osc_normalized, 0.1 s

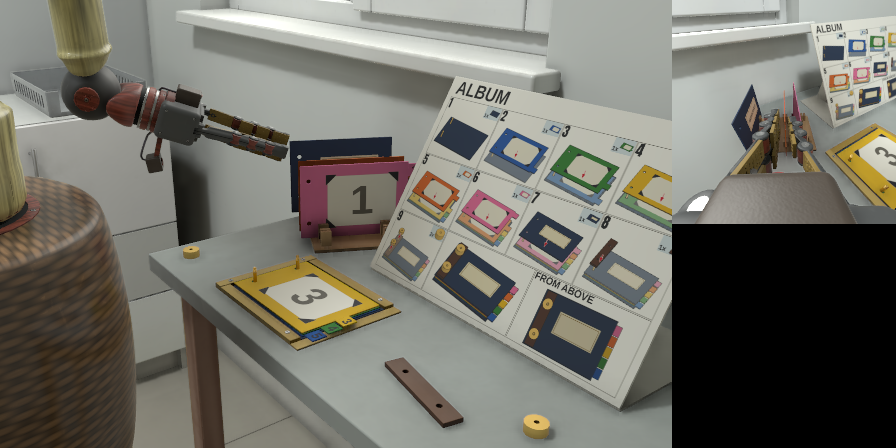R 513 93 150, 82 -46 -34, -50 -86 -3, 13. Base. Camera -108 -814 452, 59 72 -37, 77 -63 0

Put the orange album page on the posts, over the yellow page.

[0.001, -0.003, -0.033, 0.000, 0.000, 0.000, 0.80, 0.000, 0.000, 0.000]
